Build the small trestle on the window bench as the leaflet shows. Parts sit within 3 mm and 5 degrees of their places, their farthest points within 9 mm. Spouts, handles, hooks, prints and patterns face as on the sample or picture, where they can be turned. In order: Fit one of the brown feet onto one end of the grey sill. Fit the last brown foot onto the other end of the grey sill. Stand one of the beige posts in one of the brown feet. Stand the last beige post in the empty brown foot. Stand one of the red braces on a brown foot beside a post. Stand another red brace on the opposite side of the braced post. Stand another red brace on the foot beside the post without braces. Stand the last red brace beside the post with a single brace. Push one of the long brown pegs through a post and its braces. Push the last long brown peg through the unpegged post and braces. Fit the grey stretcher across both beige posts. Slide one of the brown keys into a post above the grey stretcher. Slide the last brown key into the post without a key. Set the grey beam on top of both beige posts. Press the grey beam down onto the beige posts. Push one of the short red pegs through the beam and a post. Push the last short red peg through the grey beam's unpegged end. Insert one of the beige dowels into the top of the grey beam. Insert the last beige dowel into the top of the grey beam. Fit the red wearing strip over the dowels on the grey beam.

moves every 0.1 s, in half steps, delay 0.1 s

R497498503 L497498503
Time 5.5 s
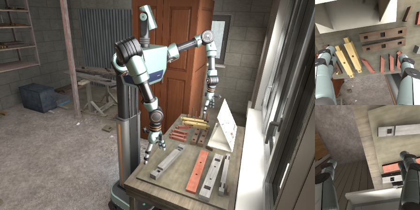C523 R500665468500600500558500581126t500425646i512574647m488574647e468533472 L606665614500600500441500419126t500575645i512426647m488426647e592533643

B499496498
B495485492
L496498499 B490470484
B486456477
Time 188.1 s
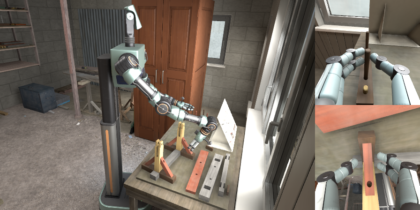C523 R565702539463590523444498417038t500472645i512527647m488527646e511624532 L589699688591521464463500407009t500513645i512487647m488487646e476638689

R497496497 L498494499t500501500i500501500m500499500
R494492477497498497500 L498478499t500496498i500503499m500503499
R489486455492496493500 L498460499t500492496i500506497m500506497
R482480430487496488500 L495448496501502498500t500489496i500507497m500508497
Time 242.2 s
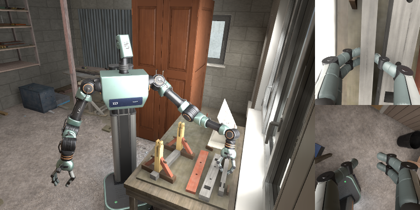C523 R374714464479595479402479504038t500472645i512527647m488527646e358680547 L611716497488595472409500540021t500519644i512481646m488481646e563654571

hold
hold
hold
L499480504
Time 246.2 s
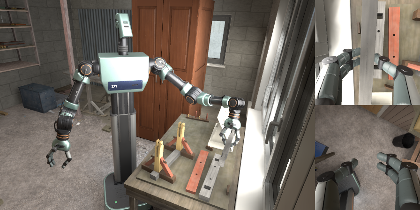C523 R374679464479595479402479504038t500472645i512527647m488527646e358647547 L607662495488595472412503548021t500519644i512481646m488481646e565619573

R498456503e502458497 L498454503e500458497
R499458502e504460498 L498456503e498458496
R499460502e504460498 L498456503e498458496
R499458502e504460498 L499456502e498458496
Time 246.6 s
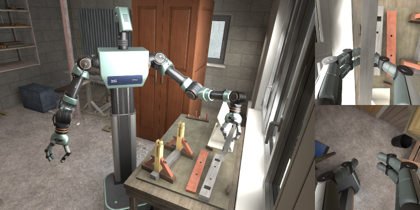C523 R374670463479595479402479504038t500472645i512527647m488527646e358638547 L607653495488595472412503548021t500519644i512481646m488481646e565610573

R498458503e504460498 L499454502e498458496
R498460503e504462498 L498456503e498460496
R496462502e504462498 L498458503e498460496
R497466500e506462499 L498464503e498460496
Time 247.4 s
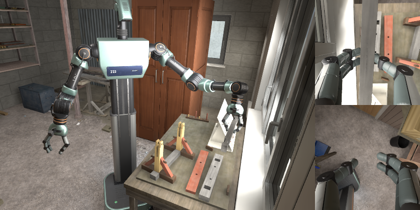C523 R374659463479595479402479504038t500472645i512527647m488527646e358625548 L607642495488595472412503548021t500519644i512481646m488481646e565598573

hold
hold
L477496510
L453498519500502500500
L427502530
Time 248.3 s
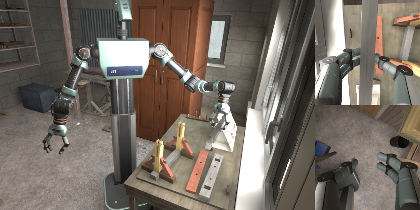C523 R374659464478595479402479504038t500472645i512527647m488527646e358625547 L585643503487595473414503550021t500519644i512481646m488481646e564607593

L397506540500504503500
L398504539500504503500
L396506539500504503500
L397506540502504501500
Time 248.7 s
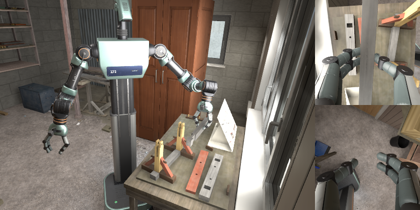C523 R374659464478595479402479504038t500472645i512527647m488527646e358625547 L562645511485595473415502553021t500519644i512481646m488481646e560611605

L400504540502504501500
L396506539500504503500
L398506539500504503500
L411504535
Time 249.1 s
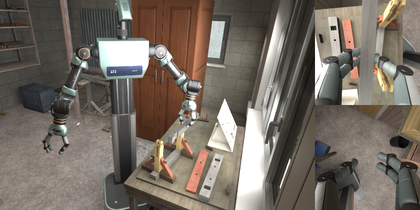C523 R374659464479595479402479504038t500472645i512527647m488527646e359625547 L541648519484595474416501555021t500519644i512481646m488481646e550620610

L422506531502504501500
L450516520
L474524511
L494518505
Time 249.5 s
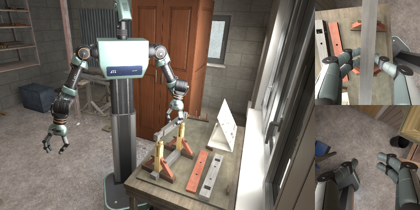C523 R374659464479595479402479504038t500472645i512527647m488527646e359625547 L526651524483595475417500556021t500519644i512481646m488481646e535628612

L500506503
hold
hold
hold
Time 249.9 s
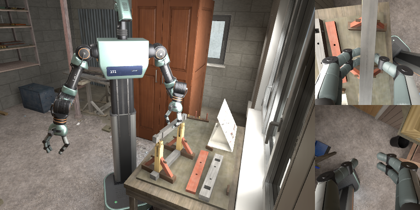C523 R374659463479595479402479504038t500472645i512527647m488527646e359625547 L526653524483595475418500557021t500519644i512481646m488481646e534628612

hold
L500502503
L502506501498500499500
L500504503
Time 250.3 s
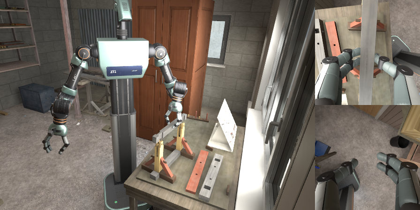C523 R374659463479595479402479504038t500472645i512527647m488527646e359625547 L526653525483595475418500557021t500519644i512481646m488481646e534628613

L500500503
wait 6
L500498503
hold
hold
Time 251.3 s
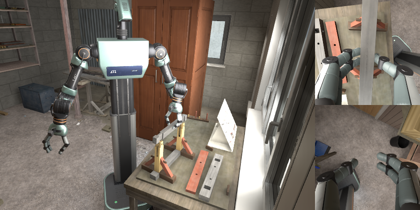C523 R374659463479595479402479504038t500472645i512527647m488527646e359625547 L527654524483595474418501557021t500519644i512481646m488481646e534628613

L500496503
hold
L500502503
L500506503
L500508503
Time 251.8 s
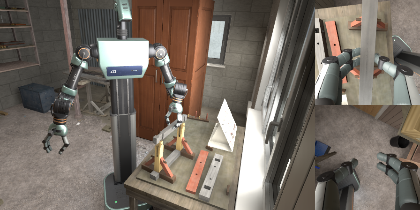C523 R374659463479595479402479504038t500472645i512527647m488527646e359625547 L527655525483595474418501557021t500519644i512481646m488481646e534628614

L499508502
L499508502
L500508503
L499506504
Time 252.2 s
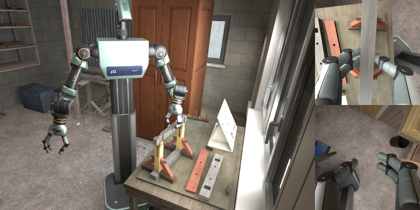C523 R374659464479595479402479504038t500472645i512527647m488527646e359625547 L527657524483595474418501557021t500519644i512481646m488481646e533628614

hold
hold
L500512503
L500524503500500500500
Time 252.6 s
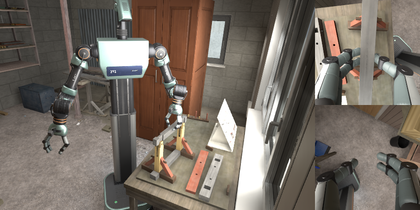C523 R374659464479595479402479504038t500472645i512527647m488527646e359625547 L527657524483595474418501557021t500519644i512481646m488481646e532629614

L499528504
L500526503
L500522503
L500518503
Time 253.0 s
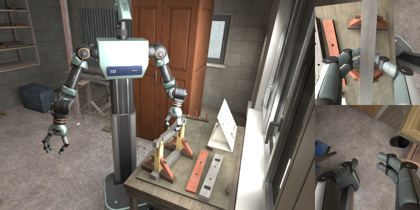C523 R374659464479595479402479504038t500472645i512527647m488527646e359625547 L527662524483595474418501557021t500519644i512481646m488481646e530629616

L500516503
L500516503
L499516504
L499516504i500523491m500525488
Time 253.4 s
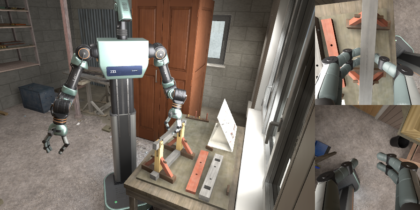C523 R374659464479595479402479504038t500472645i512527647m488527646e359625547 L527665525483595474418501557021t500519644i512481646m488481646e528630616

hold
hold
hold
L500508503
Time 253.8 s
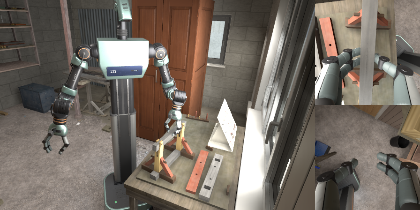C523 R374659463479595479402479504038t500472645i512527647m488527646e359625547 L527666524483595474418501557021t500519644i512481646m488481646e528630617

L500520503
L501528506
L500526503
L500528503
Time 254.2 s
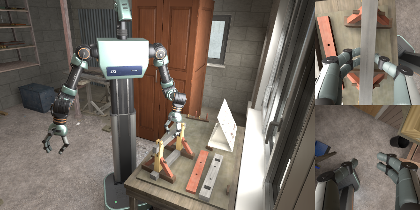C523 R374659464479595479402479504038t500472645i512527647m488527646e359625547 L527671525483595474418501557021t500519645i512481646m488482646e526630617

L500526503
L499526502
L501530506500500500500
L502532507
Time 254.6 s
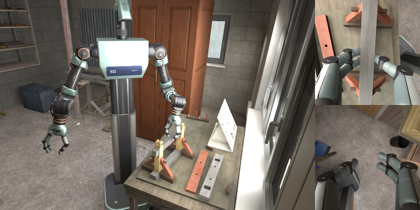C523 R373659463479595479402479504038t500472645i512527647m488527646e359625547 L526676524483595473418501557021t500519644i512481646m488482646e523631618

L504530508
L504528508
L502526507
hold
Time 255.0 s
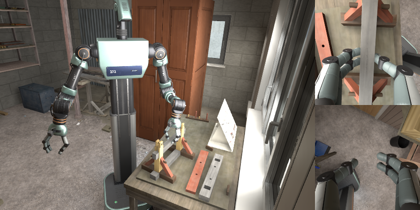C523 R374659464479595479402479504038t500472645i512527647m488527646e359625547 L527681524483595473418501557021t500519644i512481646m488482646e522631618

hold
L502514504
L502514504502498501500
Lt500471485m500523491
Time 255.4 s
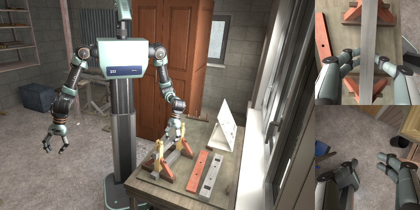C523 R374659464479595479402479504038t500472645i512527647m488527646e359625547 L526681524483595473418502557020t500519644i512481646m488482645e522631618

hold
hold
L504514508
L506514509
L506514509
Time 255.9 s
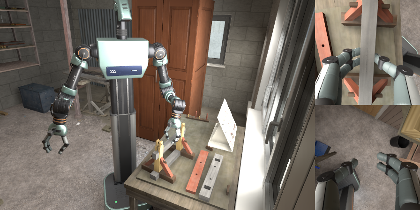C523 R373659464479595479402479504038t500472645i512527647m488527646e359625547 L527681524483595472417502556020t500519644i512481646m488481646e523631619

hold
hold
L506514512
L509514514
hold
